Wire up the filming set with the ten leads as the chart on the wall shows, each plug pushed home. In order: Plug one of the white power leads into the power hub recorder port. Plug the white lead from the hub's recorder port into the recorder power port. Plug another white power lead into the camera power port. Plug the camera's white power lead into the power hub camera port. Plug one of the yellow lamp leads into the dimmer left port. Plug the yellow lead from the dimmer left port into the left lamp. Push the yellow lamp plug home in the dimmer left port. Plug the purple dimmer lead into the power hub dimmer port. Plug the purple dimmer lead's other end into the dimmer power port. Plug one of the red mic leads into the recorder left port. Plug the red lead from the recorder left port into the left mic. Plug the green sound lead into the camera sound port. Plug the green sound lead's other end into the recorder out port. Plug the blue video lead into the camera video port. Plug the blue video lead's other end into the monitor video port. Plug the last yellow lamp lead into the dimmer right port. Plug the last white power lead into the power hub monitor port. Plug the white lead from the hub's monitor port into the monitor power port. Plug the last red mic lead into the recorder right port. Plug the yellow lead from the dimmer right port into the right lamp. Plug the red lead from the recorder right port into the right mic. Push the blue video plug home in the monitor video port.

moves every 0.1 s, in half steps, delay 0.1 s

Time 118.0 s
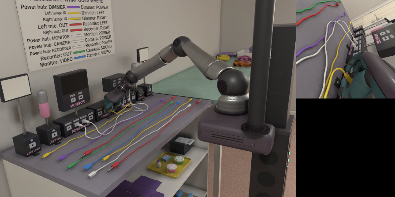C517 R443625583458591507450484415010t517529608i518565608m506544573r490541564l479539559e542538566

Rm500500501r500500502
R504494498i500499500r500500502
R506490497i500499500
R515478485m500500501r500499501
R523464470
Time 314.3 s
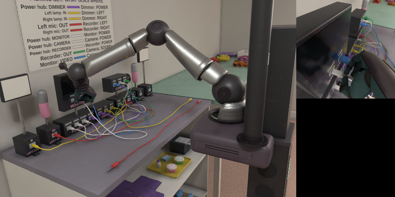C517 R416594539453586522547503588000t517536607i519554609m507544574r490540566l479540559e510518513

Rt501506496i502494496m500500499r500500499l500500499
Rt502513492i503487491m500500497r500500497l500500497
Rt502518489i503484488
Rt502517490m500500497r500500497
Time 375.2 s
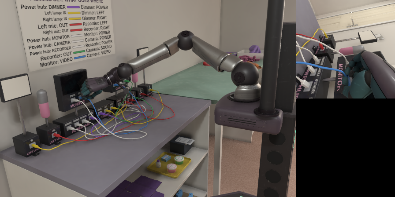C517 R420593548430569519448469421000t517534606i519554608m506543574r490540566l478539559e549533585

R493494511t502517490i503486489m500500497l501500497
R491494513500500500500t502517491i503485490m500500497r500500497
R489494513i501485490m500500497r500500497l501501498
R491496515m500500497l501501498
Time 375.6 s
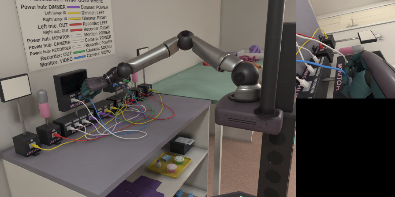C517 R419593549431570518448469420000t518538604i519553607m506543571r490540562l479539556e548533585

Rm500500497r500500497l500500498
Rm500500497l500500498
Ri503486492m500500497r500501497l500500498
hold
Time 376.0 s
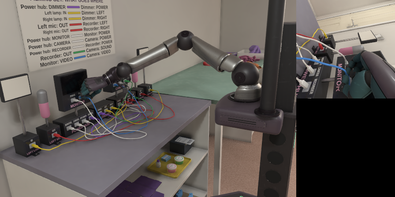C517 R419593549430570517449469420000t519538604i519553606m507544566r490541558l479540553e548533585

Rm500500497r500501498l500501498
hold
R499496508
R504498500t501514493m500501499r499501499l500501499
R504498498t501508496i502493495m500500502r500500501l500500501
R504496498t499497501i499505500m500500507r500499504l501498505
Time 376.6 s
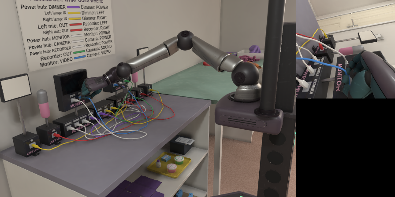C517 R419593549430570518448469420000t518538604i519553607m507544563r490542557l478542551e548533585

Rt499490502i498514501m500500506r500499509l501498504
Rt498487503i495515501m500500506l500498506
Rt499487503i497511501m500500506r500500504
Rt499493500i498504500r500500502l500500503
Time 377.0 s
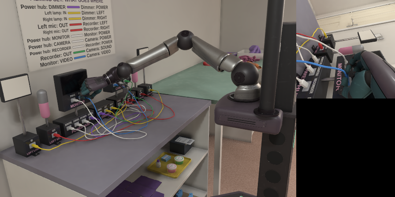C517 R419593549430569519448469421012t517528607i518567608m507544571r490540565l478539557e548533585

Rt500499499
Rt500502499i500499500
R504494500
R506492497
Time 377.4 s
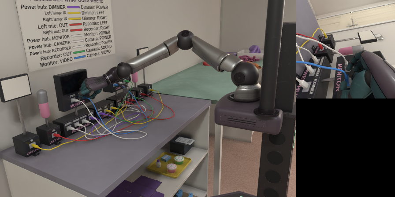C517 R419593548430569518448469420016t517525606i517568608m507544575r490540566l478539559e548533585

R519486490
R534482481
R557474467
R577468455t499494500i499506500
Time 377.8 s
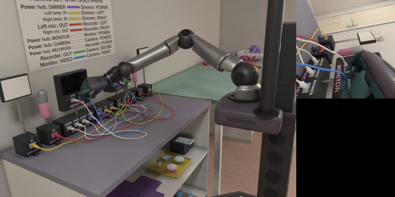C517 R422591546430569518448469420015t517526606i517568608m507544575r490540566l478539559e551530585

R594464445t499489501i499511500
R602460439
R602460437
R596462441
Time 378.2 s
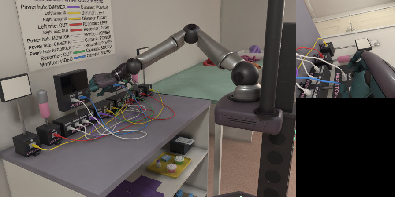C517 R436586538430569518448469421030t516516607i516578608m507544575r490540566l478539559e560522587

R579470451e544462500
R562476464
R538486478
hold
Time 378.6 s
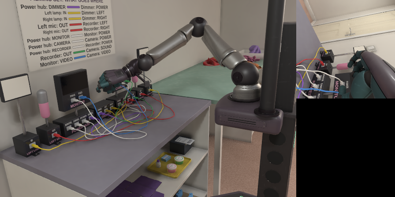C517 R447581530430569519448469421031t516515607i516579608m507544575r490540566l478539559e566517587

hold
R504498500
hold
hold
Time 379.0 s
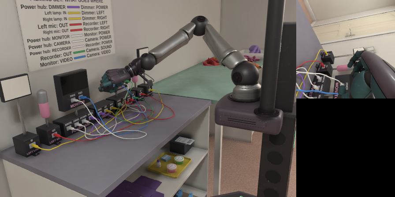C517 R449581529430569518448469420031t516515607i516579608m507544575r490540566l478539559e566516587

hold
hold
hold
hold
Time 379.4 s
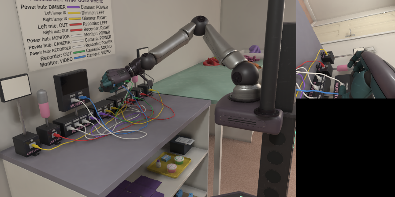C517 R449581529430569518448469420031t516515607i516579608m507544575r490540566l478539559e566516587

hold
hold
hold
hold
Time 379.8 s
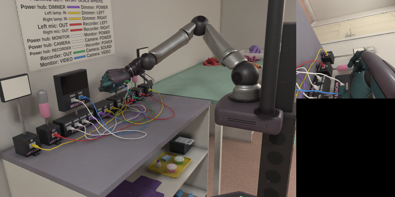C517 R449581529430569518448469420031t516515607i516579608m507544575r490540566l478539559e566516587

done
